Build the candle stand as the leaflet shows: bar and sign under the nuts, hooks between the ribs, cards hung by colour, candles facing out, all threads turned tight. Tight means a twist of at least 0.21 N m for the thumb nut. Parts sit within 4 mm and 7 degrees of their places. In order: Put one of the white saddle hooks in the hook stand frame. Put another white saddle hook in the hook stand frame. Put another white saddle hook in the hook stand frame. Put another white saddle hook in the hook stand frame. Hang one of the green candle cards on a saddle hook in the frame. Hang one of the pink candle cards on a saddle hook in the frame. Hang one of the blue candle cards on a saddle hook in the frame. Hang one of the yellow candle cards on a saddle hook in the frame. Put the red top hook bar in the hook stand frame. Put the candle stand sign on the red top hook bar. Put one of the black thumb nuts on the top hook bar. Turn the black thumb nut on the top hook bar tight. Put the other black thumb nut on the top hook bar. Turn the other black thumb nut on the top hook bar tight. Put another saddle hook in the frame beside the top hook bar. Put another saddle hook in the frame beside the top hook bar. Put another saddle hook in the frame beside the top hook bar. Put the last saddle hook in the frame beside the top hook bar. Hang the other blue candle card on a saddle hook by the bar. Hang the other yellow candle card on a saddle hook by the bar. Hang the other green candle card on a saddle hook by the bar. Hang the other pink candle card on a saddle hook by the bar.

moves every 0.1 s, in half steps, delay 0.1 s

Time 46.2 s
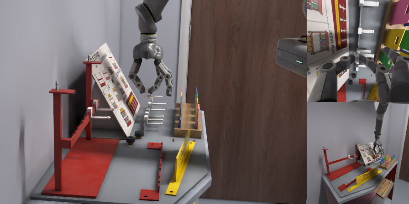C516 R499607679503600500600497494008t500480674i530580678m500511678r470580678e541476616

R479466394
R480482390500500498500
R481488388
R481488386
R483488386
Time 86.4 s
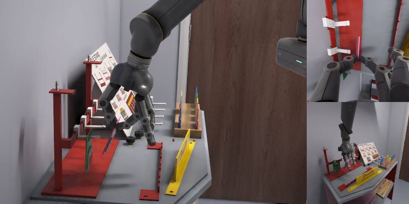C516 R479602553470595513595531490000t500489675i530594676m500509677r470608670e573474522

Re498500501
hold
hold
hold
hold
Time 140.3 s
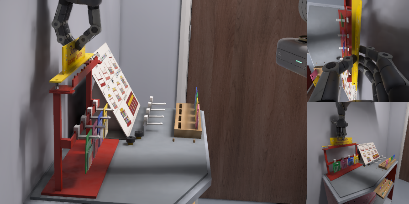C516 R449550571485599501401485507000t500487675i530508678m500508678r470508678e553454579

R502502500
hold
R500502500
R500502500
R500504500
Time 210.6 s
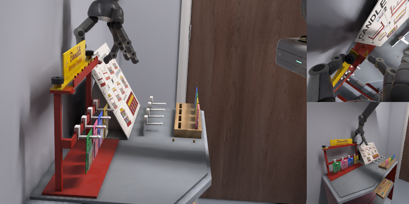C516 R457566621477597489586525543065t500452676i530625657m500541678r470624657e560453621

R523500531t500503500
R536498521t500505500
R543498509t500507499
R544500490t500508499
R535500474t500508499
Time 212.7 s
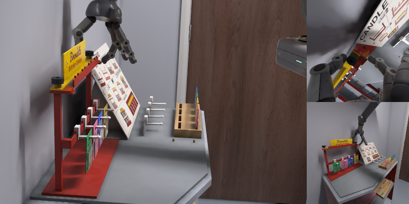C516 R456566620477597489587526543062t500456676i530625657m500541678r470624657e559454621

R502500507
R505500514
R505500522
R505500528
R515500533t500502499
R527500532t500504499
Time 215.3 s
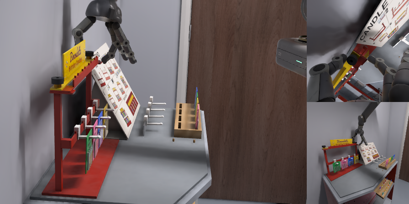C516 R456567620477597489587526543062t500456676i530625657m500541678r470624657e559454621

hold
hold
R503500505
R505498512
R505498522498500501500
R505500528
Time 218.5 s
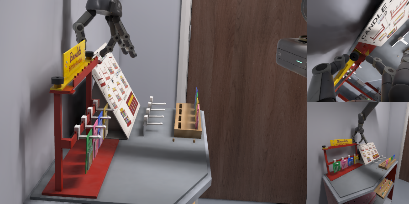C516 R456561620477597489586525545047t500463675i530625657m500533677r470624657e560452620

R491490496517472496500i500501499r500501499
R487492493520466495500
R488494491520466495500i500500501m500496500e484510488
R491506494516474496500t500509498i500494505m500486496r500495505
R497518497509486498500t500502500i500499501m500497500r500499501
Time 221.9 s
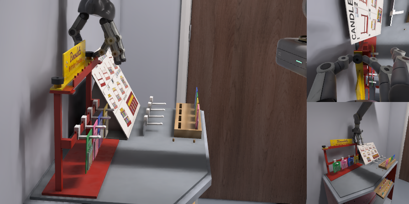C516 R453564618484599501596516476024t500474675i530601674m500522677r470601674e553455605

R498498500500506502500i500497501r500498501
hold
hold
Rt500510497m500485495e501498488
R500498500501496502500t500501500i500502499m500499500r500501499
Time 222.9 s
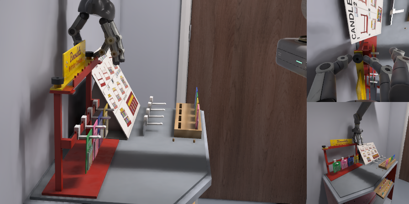C516 R453564618483599501597517485030t500471676i530599675m500525678r470599674e553454602

R500502500516400500500t500499500i500514492r500513492
R500500500516408500500i500516490m500503500r500515491
R502500500513424499500t500499500i500514490r500514490
R502500500509452498500i500511491r500512491
R500500500504476499500i500510492r500510492
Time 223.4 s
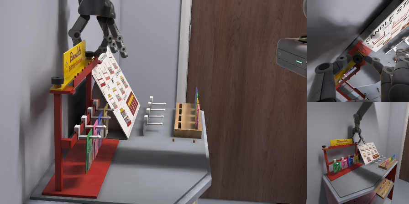C516 R453564618483598501575512565037t500469676i530613666m500529678r470614666e554454608

Ri500508493r500508494
Ri500505496
R500500502500500500500
hold
Rr500502498
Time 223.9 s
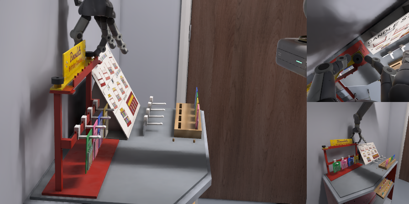C516 R452564618483599501567511574038t500468676i530624657m500530678r470623658e554455608

Rt500504500m500496500
Rt500505500m500495500
Rt500505500r500502498
Rt500505500m500495500r500502498
Rt500505500m500495500
Rt500505500
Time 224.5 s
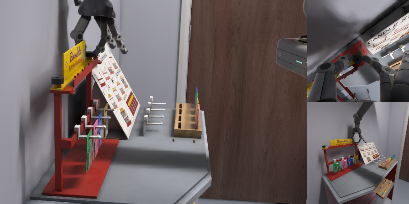C516 R452564618483599501567511574028t500473676i530624657m500525678r470622659e554455608

Rt500501500m500499500
Rt500508497i500497503m500488496r500501499
Rt500515494i500493506m500477490r500497502
Rt500520491i500493506m500470486r500493505
R502498500500502500500t500519492i500492506m500471487r500492506
R502498500496518501500t500520492i500492506r500495504
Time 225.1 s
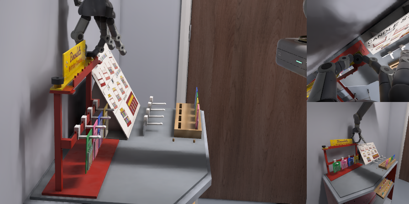C516 R452564618483599501567511573022t500476675i530619662m500521677r470616664e554455608

R502498500493536502500i500492506r500498501
R502498500489558501500i500492505
R502498499487576501500i500492505r500499500e498498485
R500498498485584500500i500492505r500495503
R500498498485584502500i500492505r500493504
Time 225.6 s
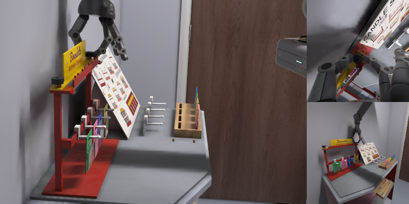C516 R453564618483599502591515538022t500476675i530607670m500521677r470609669e553454605

R500498498487576503500
R500498498489564501500i500497502r500495503
R500498500491546502500r500496502e496498474
R500498500495528503500e499498473
R500498500498512501500i500501499
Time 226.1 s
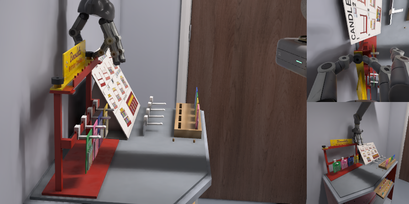C516 R453564618484599501595516473022t500476676i530600675m500521677r470601674e552455599

Rr500498501
hold
Ri500498501r500498501
hold
R500498500500502502500
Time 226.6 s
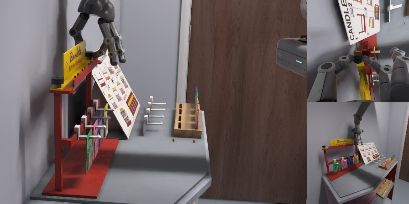C516 R453564618484599501594516469022t500476676i530601674m500521677r470598675e552455597

Rt500510496i500499500m500485495
R500498500500500502500t500499500i500502499m500499500r500501500e501498488
R500498500501496502500t500498500i500502499m500501500e500498485
R500498498502492500500t500497500m500502500e500498490
R500500500504474499500t500497500m500503500e502500500
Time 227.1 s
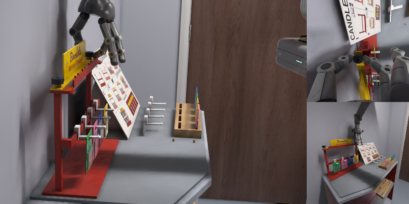C516 R453564618483599501594517471026t500474676i530601674m500523678r470598675e552455596

R500500500510442500500t500495500i500507496m500505500r500507496
R500500500515416500500i500514491m500505500r500513492
R501500502517404498500i500518487r500514491
R500500500516404500500i500514490r500513491
R500500500515416500500i500511491r500513490
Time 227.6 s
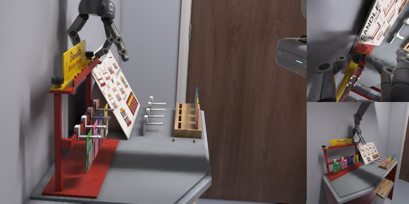C516 R453564618483599501591515539037t500469676i530615665m500529678r470611668e552455599

R500498500511438499500i500507494r500512491
R500500500506464500500
R500500500502484500500r500505496
hold
hold
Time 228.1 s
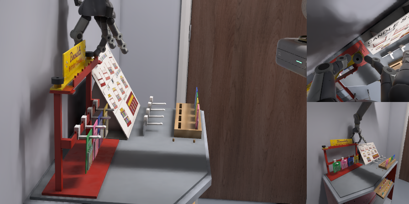C516 R453564618483599501567511574038t500468676i530624657m500529678r470624657e553454603

Ri500501500
hold
Rt500505500m500496501
hold
Rt500505500m500496500
Rt500505500m500494500
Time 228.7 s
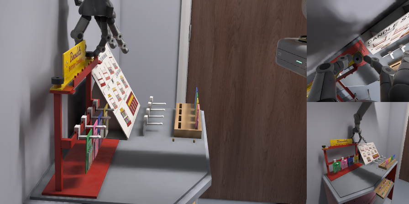C516 R453564618483598501567511573033t500471676i530625657m500527678r470625657e553454603

Rt500501500m500494500
Rt500499500
Rt500508497i500498502m500490496r500498501
Rt500516494i500494505m500479491r500495504
Rt500523491i500493506m500471486r500492506
Rt500521492i500492506m500472487r500492506
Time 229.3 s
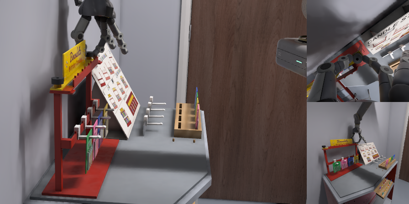C516 R453564619483599501567511573025t500474675i530621660m500522678r470621660e553454603

R500498500498506500500i500492506m500472487r500492506
R500498500496520501500i500492506r500492506
R500498500494536500500i500492505r500492505e501498496
R500498498491550502500i500492505r500492505
R500498500489560501500i500492505r500492505
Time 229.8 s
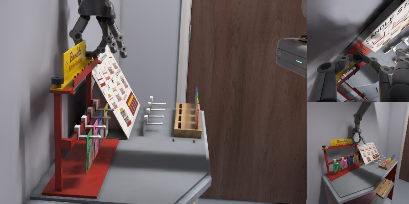C516 R453564618483599501581513558023t500475675i530609669m500521677r470609668e553454602

R500498498489566501500i500492505r500492505
R500498498489562501500i500492505m500473488r500492504
R500498498489554501500i500494503r500492504
R500498500491542502500
R500498500496528501500
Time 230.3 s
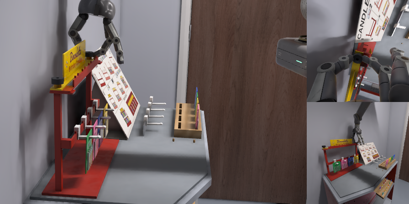C516 R453564618483599501598517506022t500475675i530599675m500521677r470598675e552455597

R500498500498516501500i500498501r500498501
R500500500498508501500
hold
hold
hold
hold
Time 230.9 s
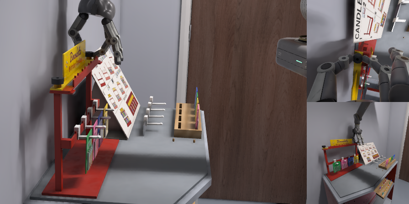C516 R453564618483599501599517497023t500475675i530596676m500521677r470595676e552455596

hold
Rt500510497m500485495
Rt500499500m500499500
Rt500498500m500501500
Rt500497500m500502500
R500500500t500497500m500503500
Rt500493500i500508496m500508500r500508496
Rt500493500i500516490m500510500r500517491
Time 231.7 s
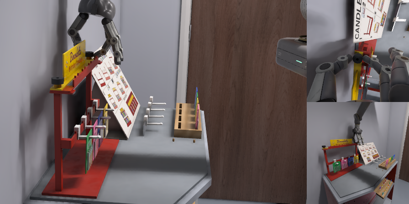C516 R453564618483598501598517496031t500471676i530596676m500525677r470595676e552455596

Rt500495500i500521487m500507500r500517490
Ri500519487r500516489
Ri500513490r500514490
Ri500507494r500511491
Ri500504496r500507494
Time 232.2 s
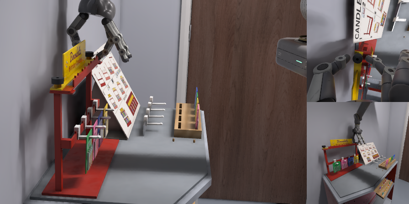C516 R453564618483598501598517495044t500465676i530621660m500533678r470619661e552454596

Ri500503497
Rr500502498
hold
R500490500t500505500m500496501
R500474500
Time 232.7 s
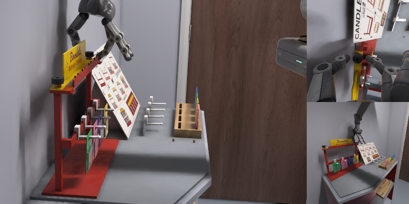C516 R453564618483598501598517495044t500465676i530624657m500533678r470624657e552454596

R506458500t500505500m500496500
R515446500t500502499m500497499e524476502
R525444498t500506498i500496503m500490497r500498502e534468502
R540442498t500502500i500500501m500497500r500500501
R553452495t500505499i500497503m500492498r500497503
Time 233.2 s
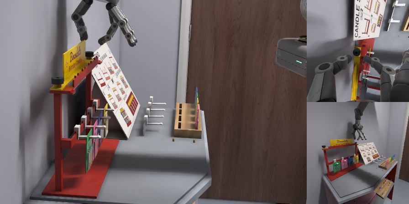C516 R457551618482598501598518495029t500472675i530623658m500525677r470624657e558449596

R565468494t500498501i500502499m500503501r500501499
R573484496t500498501m500503501
R579496497500498498500i500502498
R580510503502488500500
R573528512505476503500
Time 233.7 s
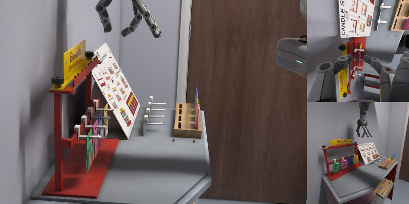C516 R476545617482598501598518497031t500472676i530624658m500526678r470624657e574437594

R562548524507464504500i500503497
R549566533511452505500
R541580541515442508500
R543588544516436508500
R545588544518438509500e494510558
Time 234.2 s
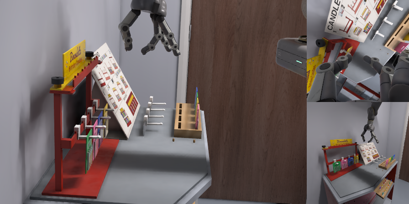C516 R491562626475597502588522542032t500471676i530622659m500526678r470625657e582433599

R541582541518444509500e494514565
R539576541516446508500e495518569
R538576538518446509500e493524577
R539580541520444509500e493532587
R538586545520444509500e494544599
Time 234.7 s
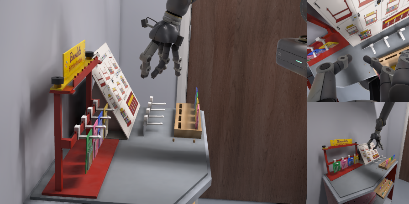C516 R502585637466594503550516585032t500471676i530622659m500526678r470625657e580437617

R534592546520448509500e493558610
R524596543521454507500e485570608
R511604540516460508500e477584601
R497596538511476505500e469582575
R486584532508488502500e464576553
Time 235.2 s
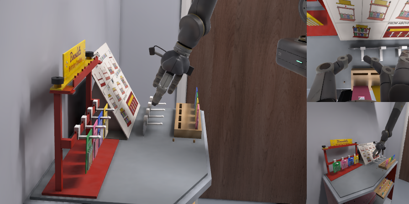C516 R508610648459591502511503599032t500471676i530622659m500526678r470625657e576454644

R486568521504494501500e468562535
R488550516
R491526510
hold
R500500500
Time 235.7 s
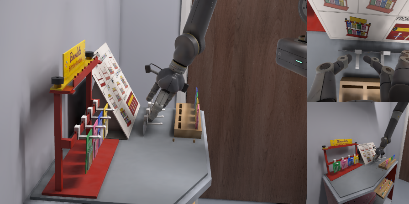C516 R505624653458591502506500600032t500471676i530622659m500526678r470625657e569468653

hold
R500500500
hold
hold
R498514501
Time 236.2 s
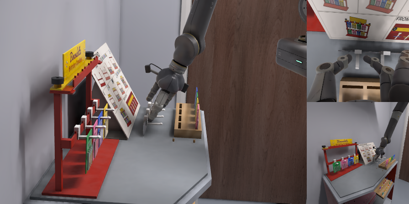C516 R505624653458591503506500600032t500471676i530622659m500526678r470625657e569468653

R495530503
R498536501
R500530502
R500518500
hold
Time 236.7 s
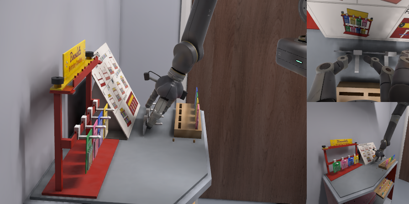C516 R504631654458591503506500600032t500471676i530622659m500526678r470625657e566475655

hold
hold
Rt500511500i500504496m500495501r500502499
hold
Rt500511500m500495501
Rm500494500
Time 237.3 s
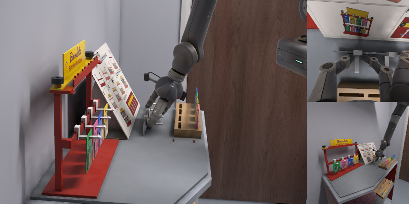C516 R504631653458591503506500600020t500479676i530622659m500523679r470626655e566475655

Rm500493500
Rt500501500m500493499
Rm500494499
Rm500494499
Rm500492499
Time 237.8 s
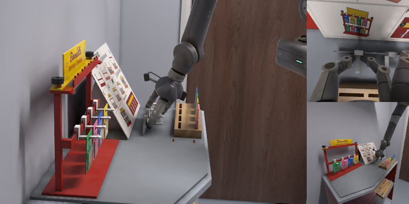C516 R504631653458591503506500600010t500483676i530622659m500516679r470626655e566475655

Rt500501499m500492498
Rt500502499m500491497
Rt500504498m500490496
R500498500t500506498
R500486500
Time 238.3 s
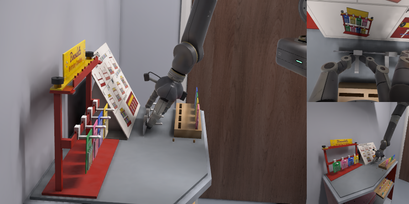C516 R504631653458591503506500600008t500481676i530622659m500513679r470626655e566475655

R500474500
R502468500
R500470500
R500482500
hold
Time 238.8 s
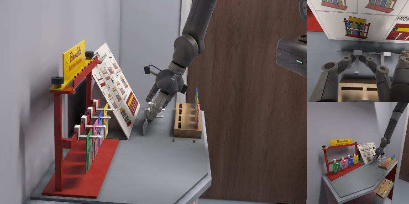C516 R504625653458591503507500600008t500482676i530622659m500513679r470626655e568470653

hold
R499484489
R495464478500500498500
R489438460
R485418445499500496500
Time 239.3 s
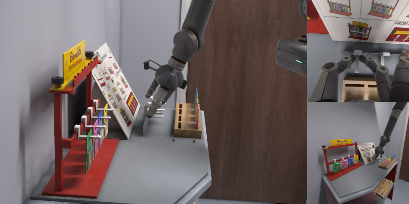C516 R503619650459591503507500600008t500482676i530622659m500513679r470626655e569465650

R484410432
R483414421501498496500
R479424410
R477434403499500498500
R479446402
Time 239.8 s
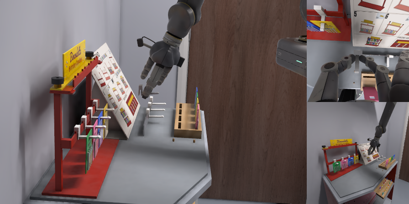C516 R498596629461592503506500600008t500482676i530622659m500513679r470626655e571446625

R481454404
R481458404
R480460406e513480415
R479458404e519484424
R478456398e522486429
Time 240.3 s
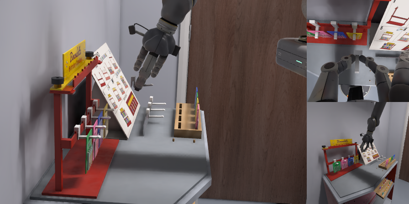C516 R493583602461592502506500600008t500482676i530622659m500513679r470626655e573437599

R477454393e523488434
R478454391e522490436
R478454391e521494439
R478454391e520498445
R476454391e514500452
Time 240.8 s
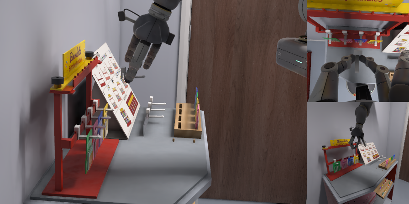C516 R487570573461592502506500600008t500482676i530622659m500513679r470626655e580434580

R471456394e507504456
R460464403e494512459
R447474417e476522463
R435484432e462530470
R426494449e451536475
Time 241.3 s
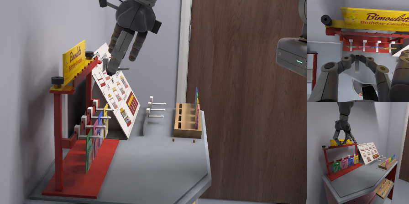C516 R476560546462592503506500600008t500482676i530622659m500513679r470626655e579437568

R432500466
R451502482
R471502491
R483500496
R490500498
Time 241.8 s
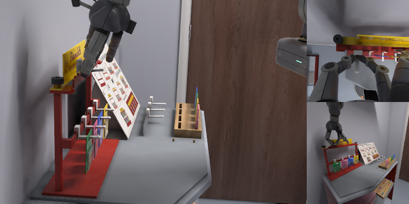C516 R462560539462592502506500600008t500482676i530622659m500513679r470626655e569445563

R494500499
hold
hold
hold
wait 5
R500506500504500501500
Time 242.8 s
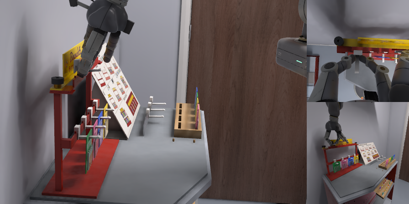C516 R461560538461592502506500600008t500482676i530622659m500513679r470626655e568445563

R498514500508500502500
R499520498
R500522500
R500524502
R500522502
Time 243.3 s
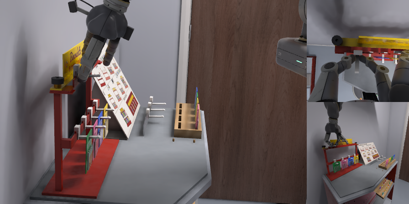C516 R461564538461592505506497600008t500482676i530622659m500513679r470626655e567447560

R500514500
hold
hold
hold
Rt500501500i500503497m500500499
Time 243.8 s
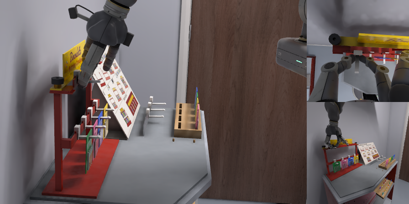C516 R461568539461592505506497600008t500482676i530622659m500513679r470626655e566448559

Ri500501499m500500499
Rt500499500i500501500m500501500
Rt500498500m500501500
Rt500496500i500501499m500502500
Rt500495500i500500501m500504500
